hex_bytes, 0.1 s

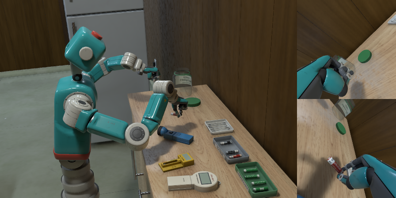R 84 589 1222, 10 99 -1, 66 -6 75, 1, tips 11 22 82, 11 37 83, 4 29 42, -7 28 38, -14 27 34. L 6 541 1475, 32 95 -1, -90 31 -31, 0, tips 14 -29 53, 12 -31 82, 4 -29 49, -6 -26 44, -15 -26 39. Camera 660, -3 39 92, 100 7 0

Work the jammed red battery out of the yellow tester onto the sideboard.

86E88881C81B8298BFFFF800800800800800800800800800800800800800800800800800800800800800FFF800800800800800800800800800800800800800800800
